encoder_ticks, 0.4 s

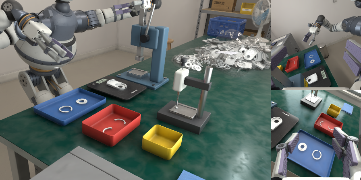R joints 30 72 -146 143 79 79 15, 407 -294 191, 80 23 -55, 41 -88 22, 76. L joints 143 64 80 102 4 -64 87, 367 103 331, -19 -98 -8, -92 20 -32, 120. Torso joints 348. Camera 1017 -837 424, -46 79 -41, 84 53 7
2390,2867,392,3672,2943,2947,2217,76,3681,2779,2963,3212,2090,1319,3033,120,348

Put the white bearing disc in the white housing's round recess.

2128,3253,435,3628,2978,2773,2502,64,3680,2779,2963,3212,2090,1320,3033,120,349
